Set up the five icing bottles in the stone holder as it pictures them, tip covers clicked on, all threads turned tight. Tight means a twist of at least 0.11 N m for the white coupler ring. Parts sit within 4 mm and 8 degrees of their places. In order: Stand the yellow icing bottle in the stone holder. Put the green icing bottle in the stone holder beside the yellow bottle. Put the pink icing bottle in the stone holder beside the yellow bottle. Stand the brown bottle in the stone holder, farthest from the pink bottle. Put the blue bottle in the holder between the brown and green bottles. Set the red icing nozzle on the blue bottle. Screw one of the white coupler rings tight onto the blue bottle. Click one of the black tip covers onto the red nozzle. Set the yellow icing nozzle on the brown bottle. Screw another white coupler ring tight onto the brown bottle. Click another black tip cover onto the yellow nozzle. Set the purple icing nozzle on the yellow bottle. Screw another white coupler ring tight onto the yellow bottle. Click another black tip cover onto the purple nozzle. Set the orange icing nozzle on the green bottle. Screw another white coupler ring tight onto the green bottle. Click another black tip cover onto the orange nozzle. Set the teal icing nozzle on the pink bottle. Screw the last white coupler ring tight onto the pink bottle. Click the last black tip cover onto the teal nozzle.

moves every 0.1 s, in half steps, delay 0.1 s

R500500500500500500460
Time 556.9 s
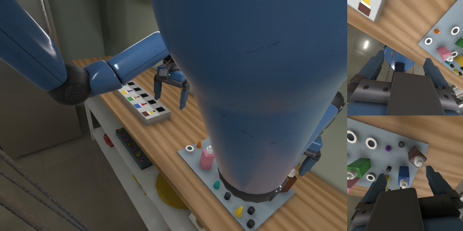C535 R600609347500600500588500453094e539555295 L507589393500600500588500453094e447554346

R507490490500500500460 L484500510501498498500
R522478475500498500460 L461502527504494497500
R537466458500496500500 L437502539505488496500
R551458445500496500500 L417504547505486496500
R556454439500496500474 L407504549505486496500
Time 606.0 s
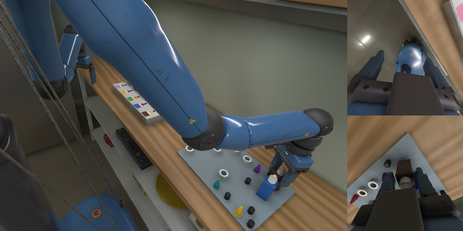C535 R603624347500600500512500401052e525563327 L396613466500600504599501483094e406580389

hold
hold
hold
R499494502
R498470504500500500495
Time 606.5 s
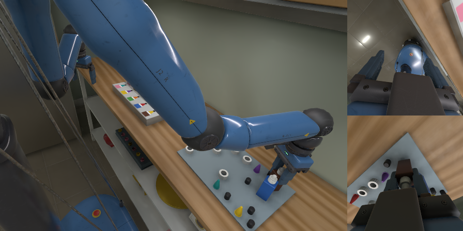C535 R603624347500600500512500401035e525563327 L396613466500600504599501483094e406580389

R491448509500498500500
R467448528500494500500
R445460550500490500500
R429476564499488502500
R421490570499488502500
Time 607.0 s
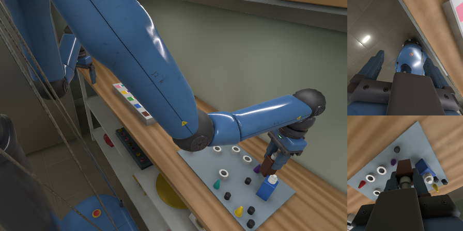C535 R594613355501600500518500402035e520566329 L397613466500600504599501483094e406580389

R419498573500488500500
R419500573502488501500
R419500573502488501500
R418500572500488500500
R418500572500488500500
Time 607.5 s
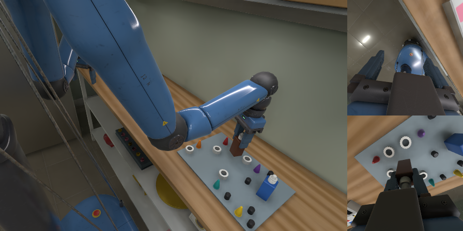C535 R572612375500600500529500404035e506572334 L397613466500600504599501483094e406580389

R419498573501490503500
R419498573501490503500
R420498571500488500500
R420500571500488500500
R419500573502488501500
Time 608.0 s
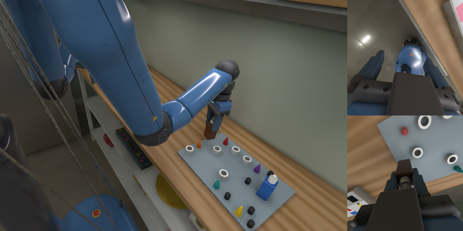C535 R549612395500600499539499408035e497574338 L397613467500600504599501483094e406580389

R419500573502488501500
R420500571500488500500
R420500571500488500500
R419498573502488501500
R419498573502488501500
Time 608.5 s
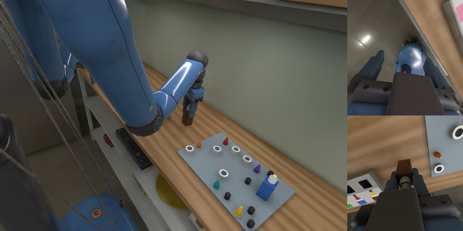C535 R527613415501600499549499413035e491573346 L396613466500600504599501483094e406580389

R419500573502488501500
R419500573501488503500
R421498570499488502500
R430498561500490500500
R443500549502492501500
